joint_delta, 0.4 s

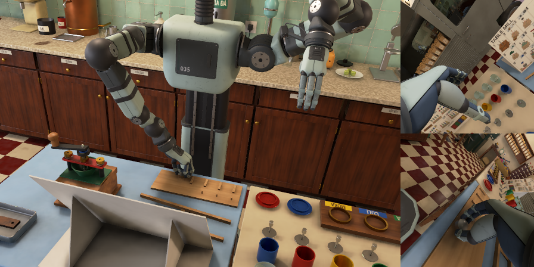R joints 100 3 23 121 -15 21 -94, 278 8 22, -1 0 -100, 1 100 0, 21, tips 13 22 104, 20 56 105, 5 56 105, -8 34 55. L joints 170 61 47 110 79 -16 -47, 438 344 445, 0 0 -100, -100 0 0, 81, tips 13 10 103, 18 -89 104, 3 -89 105, -11 -90 102. Torso joints 815. Base. Camera 1241 282 776, -84 -19 -51, -25 97 6

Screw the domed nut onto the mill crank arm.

R534503506525507493512484t502517495i499492498m500493497r500500497 L501500500501500500500500 B500500500
